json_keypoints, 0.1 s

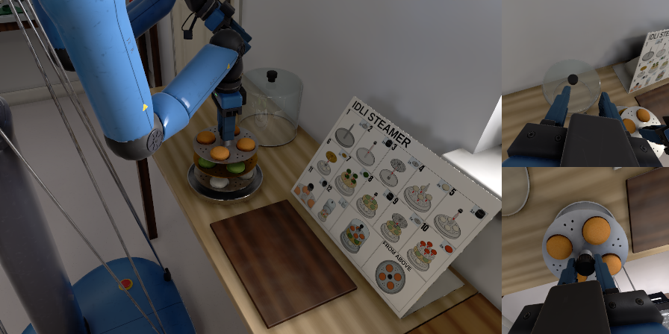R 390 -3 163, 0 0 -100, -14 -99 0, 32. L 532 181 303, 66 -38 -65, -50 -87 0, 52. Base. Camera 16 -785 744, 39 68 -63, 88 -47 5
{"right": {"points": [389.8, -3.1, 283.1, 393.4, 22.9, 163.1, 386.1, -29.0, 163.0]}, "left": {"points": [453.1, 226.0, 381.2, 514.6, 149.3, 303.5, 550.2, 211.8, 303.3]}, "base": [0.0, 0.0, 0.000]}

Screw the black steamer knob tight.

{"right": {"points": [390.0, -3.1, 281.8, 401.7, 13.8, 161.8, 378.1, -19.8, 161.8]}, "left": {"points": [453.4, 226.4, 381.0, 514.8, 149.7, 303.3, 550.5, 212.2, 303.1]}, "base": [-0.1, -0.1, 0.000]}
